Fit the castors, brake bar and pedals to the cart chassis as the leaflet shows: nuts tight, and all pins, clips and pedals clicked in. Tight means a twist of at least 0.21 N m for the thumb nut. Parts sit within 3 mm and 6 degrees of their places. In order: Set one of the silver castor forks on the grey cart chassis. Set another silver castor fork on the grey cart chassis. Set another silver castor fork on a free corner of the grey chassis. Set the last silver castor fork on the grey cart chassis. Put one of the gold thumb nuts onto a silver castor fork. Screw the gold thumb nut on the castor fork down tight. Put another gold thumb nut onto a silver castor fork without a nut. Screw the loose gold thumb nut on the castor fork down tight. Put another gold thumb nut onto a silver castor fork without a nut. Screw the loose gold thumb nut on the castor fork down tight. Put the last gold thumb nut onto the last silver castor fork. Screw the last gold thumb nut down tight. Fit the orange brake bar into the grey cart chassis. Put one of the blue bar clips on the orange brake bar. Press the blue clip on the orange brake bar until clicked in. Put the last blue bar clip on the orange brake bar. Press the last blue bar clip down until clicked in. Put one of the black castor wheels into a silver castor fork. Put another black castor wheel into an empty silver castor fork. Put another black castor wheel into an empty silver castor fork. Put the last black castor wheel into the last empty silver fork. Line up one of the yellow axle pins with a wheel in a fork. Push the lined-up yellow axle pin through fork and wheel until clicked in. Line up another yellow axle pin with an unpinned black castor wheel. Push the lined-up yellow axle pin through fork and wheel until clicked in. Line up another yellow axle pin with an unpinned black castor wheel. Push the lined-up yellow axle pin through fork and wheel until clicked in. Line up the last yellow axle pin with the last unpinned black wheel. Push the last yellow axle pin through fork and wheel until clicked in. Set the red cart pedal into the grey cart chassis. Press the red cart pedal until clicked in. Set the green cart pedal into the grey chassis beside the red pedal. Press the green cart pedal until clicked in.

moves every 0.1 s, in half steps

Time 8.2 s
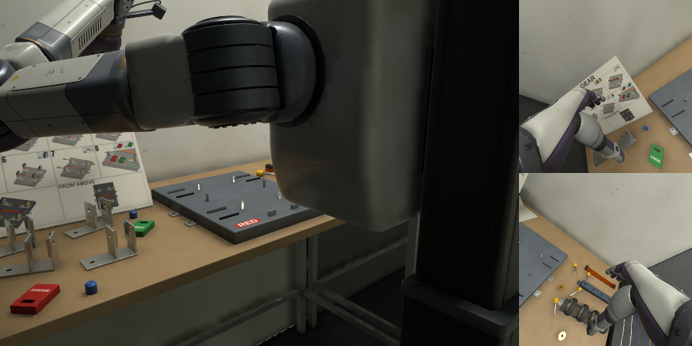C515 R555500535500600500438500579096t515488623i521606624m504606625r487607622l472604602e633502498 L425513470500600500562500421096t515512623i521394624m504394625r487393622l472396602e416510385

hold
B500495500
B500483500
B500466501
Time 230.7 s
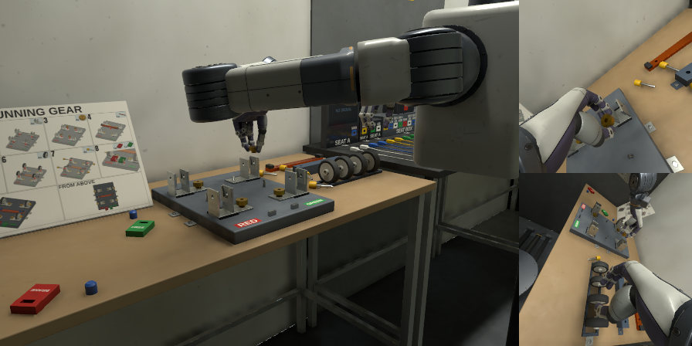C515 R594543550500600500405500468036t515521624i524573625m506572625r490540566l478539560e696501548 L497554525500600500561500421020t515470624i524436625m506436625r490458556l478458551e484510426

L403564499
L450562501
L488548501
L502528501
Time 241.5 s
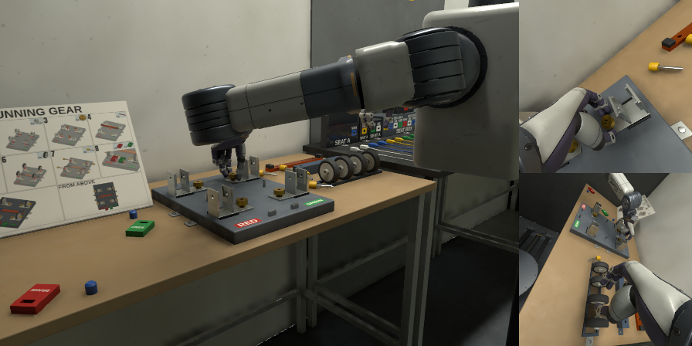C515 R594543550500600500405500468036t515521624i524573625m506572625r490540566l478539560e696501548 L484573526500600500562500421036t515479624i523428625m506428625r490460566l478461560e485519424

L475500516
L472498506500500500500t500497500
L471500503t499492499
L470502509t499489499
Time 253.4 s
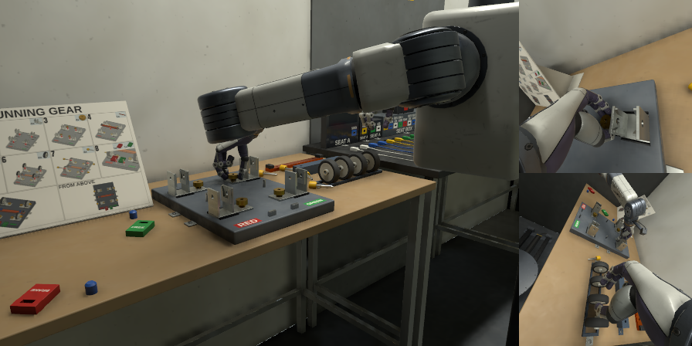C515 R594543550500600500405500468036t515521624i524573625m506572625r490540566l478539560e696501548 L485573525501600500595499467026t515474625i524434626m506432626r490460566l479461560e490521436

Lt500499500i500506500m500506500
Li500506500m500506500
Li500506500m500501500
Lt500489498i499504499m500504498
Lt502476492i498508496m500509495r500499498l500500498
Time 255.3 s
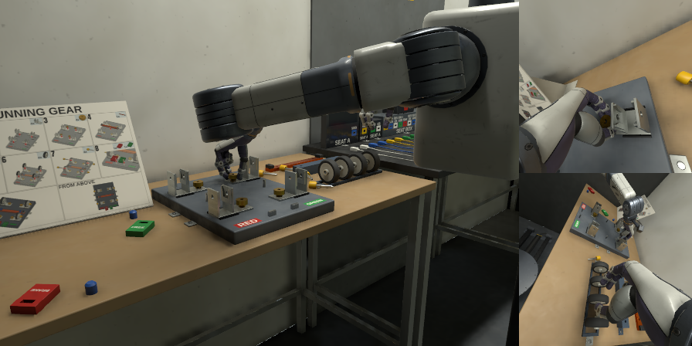C515 R594543550500600500405500468036t515521624i524573625m506572625r490540566l478539560e696501548 L485573526500600500587500450019t517471625i523438625m507436625r490459557l478459551e488519431

L498500499500532500500t500472489i498513495m499513494
L498500499501532498500t501469488i498515495m499515494r500499499
L498498499501532498500t501465485i498516494m499516493r500499499
L497498501500532500500
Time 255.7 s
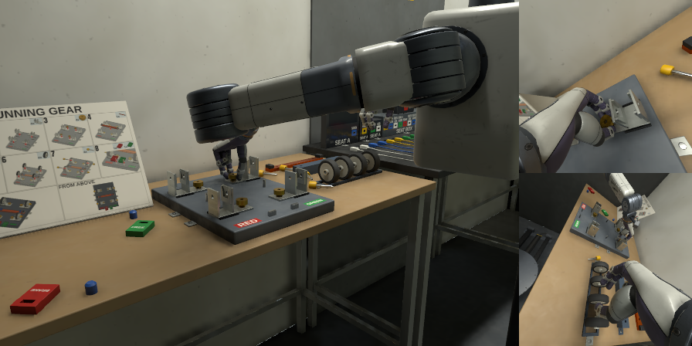C515 R594543550500600500405500468036t515521624i524573625m506572625r490540566l478539560e696501548 L485573525501600500574499433018t517471624i524439625m506436625r490458556l478459551e486519427

L497500501500532500500
L497500501500532500500
L496500500500532500500
L496498500502532501500
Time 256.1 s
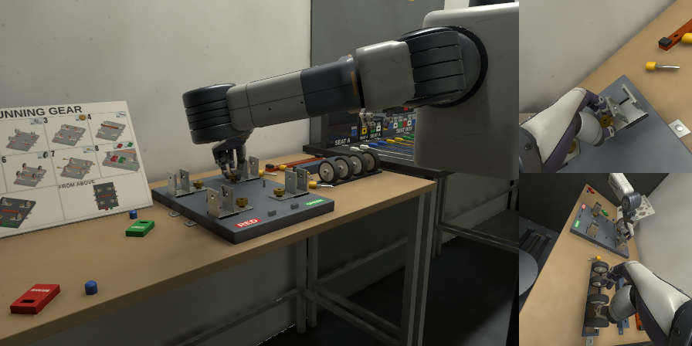C515 R594543550500600500405500468036t515521624i524573625m506572625r490540566l478539560e696501548 L486573525500600499558499419018t517470624i525440625m504437625r490457556l478459551e485519423

L496498500502532501500e493490483
L497498501500532500500
L497498501500532500500
L497498501501534498500t498466485
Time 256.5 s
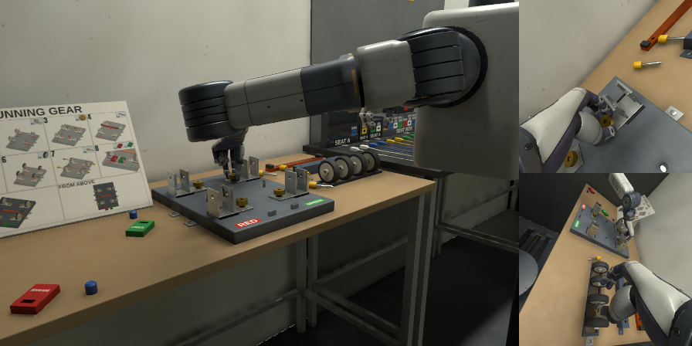C515 R594543550500600500405500468036t515521624i524573625m506572625r490540566l478539560e696501548 L485573525500600499540499408017t518470624i525439625m504437625r490457556l478459551e484517421

L497498501501530498500
L496498503500520500500
hold
L498498504502502501500t496466486
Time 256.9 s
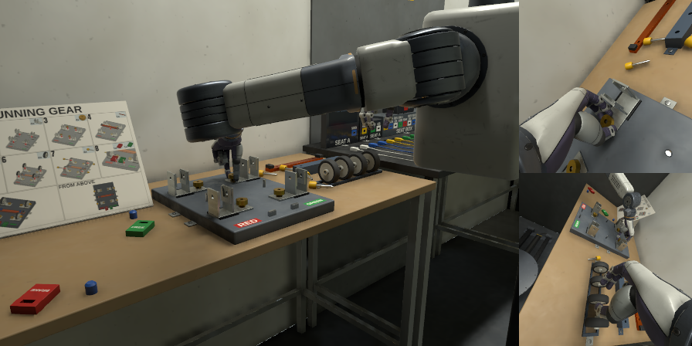C515 R594543550500600500405500468036t515521624i524573625m506572625r490540566l478539560e696501548 L485573525500600499526499404018t519471624i525439625m504438625r490457556l478459551e483517420

hold
hold
L500500500500500500500
hold
Lt495466485
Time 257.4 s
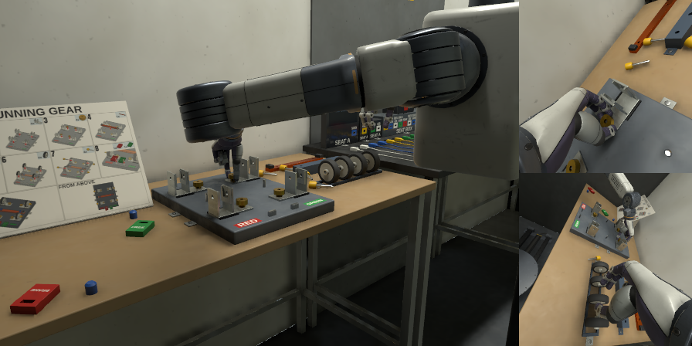C515 R594543550500600500405500468036t515521624i524573625m506572625r490540566l478539560e696501548 L485573525500600500527500404017t518470625i525439625m504437625r490457556l478459551e483517419

L499500502
hold
L500500500
hold
Lt495467486i496516494m502515493
hold
Lt495478492i497511496m501511496
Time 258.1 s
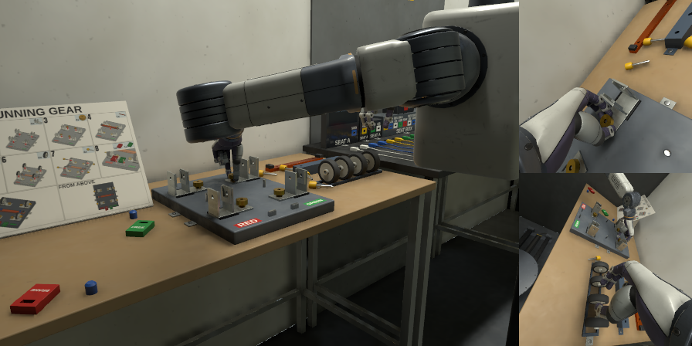C515 R594543550500600500405500468036t515521624i524573625m506572625r490540566l478539560e696501548 L485573525500600500527500404018t517470625i525438625m506436625r490457556l478459551e483517419

L496500503t499495499i500503499m499503499
L496498503500502500500t501501500i501499500m499499500
L496498503t501503500i500497500m499497500
Lt499505499i500493500m499493500r500500501l500500501
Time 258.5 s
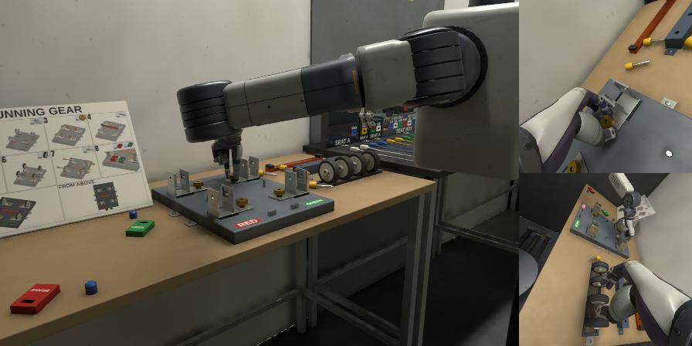C515 R594543550500600500405500468036t515521624i524573625m506572625r490540566l478539560e696501548 L485573525500600500526500404024t518474625i525436625m504434625r490457556l478459551e483517419

Lt498507499i499490500m500492500r500500503l500501503
Lt497506499i499493500m502496500r500501504l501503504
Lt498502500i499497500r500502507l501502505
Lt499499500r500501504l500501503
